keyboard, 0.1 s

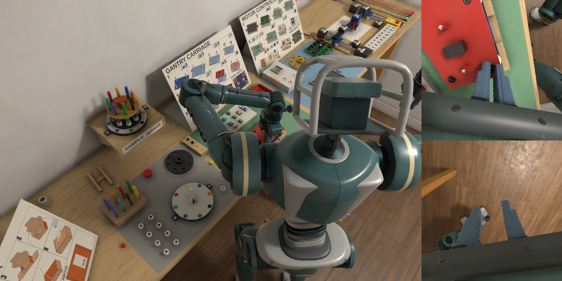R 809 972 956, -1 100 0, 96 1 -27, 30. L 227 1037 835, -1 100 1, 26 1 -96, 7. Base. Camera 1946, 0 78 62, 100 0 0

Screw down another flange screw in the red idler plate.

L> z15
